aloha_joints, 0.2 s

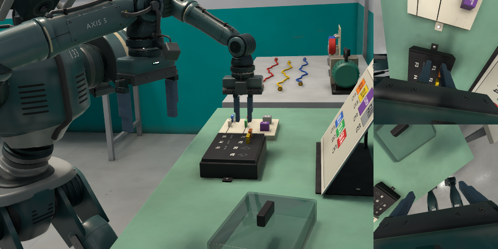R joints 107 13 -83 90 107 -101 79, 417 3 243, 0 0 -100, 0 -100 0, 110. L joints 24 122 -46 114 112 -63 116, 271 521 101, -1 0 -100, 90 44 0, 24. Torso joints 341. Base. Camera 1082 -652 486, -64 72 -27, 76 65 -6
[0.411, 2.125, -0.808, 1.984, 1.947, -1.101, 2.021, 0.21, 1.872, 0.235, -1.447, 1.566, 1.869, -1.759, 1.377, 1.00, 0.341, 0.000, 0.000, 0.000]

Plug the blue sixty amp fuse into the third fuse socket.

[0.505, 2.196, -0.993, 1.924, 1.999, -1.070, 1.825, 0.21, 1.872, 0.235, -1.447, 1.566, 1.868, -1.759, 1.378, 1.00, 0.341, 0.000, 0.000, 0.000]
